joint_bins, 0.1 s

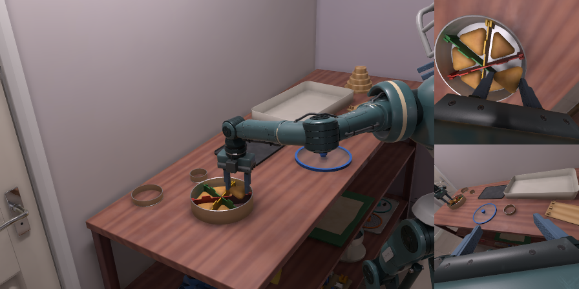R joints 51 59 -31 120 -75 59 -14, 444 -132 269, 32 83 -45, 91 -40 -9, 110. L joints 76 127 -90 95 -83 78 -67, 118 667 85, 0 1 -100, -56 -83 -1, 55. Torso joints 397. Base. Camera -1124 879 864, 89 -11 -44, -16 -98 -7

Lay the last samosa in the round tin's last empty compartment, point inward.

128 128 128 128 128 128 128 255 128 127 123 128 127 123 128 124 128 128 128 128
